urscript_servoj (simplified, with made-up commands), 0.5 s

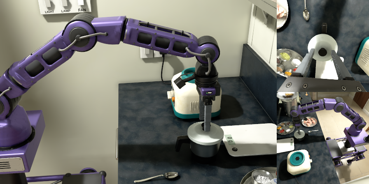R joints 6 49 -2 56 2 73 -9, 665 -81 140, 3 0 -100, -1 100 0, 54. Torso joints 88. Camera 435 -931 727, 3 88 -48, 100 -5 -4
servoj([0.1076, 0.8499, -0.0371, 0.9828, 0.0310, 1.2756, -0.1517])
rq_move(81)
set_torso([0.088])

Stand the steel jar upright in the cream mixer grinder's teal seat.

servoj([0.1557, 0.5042, -0.0130, 1.6381, 0.0631, 0.7865, -0.2391])
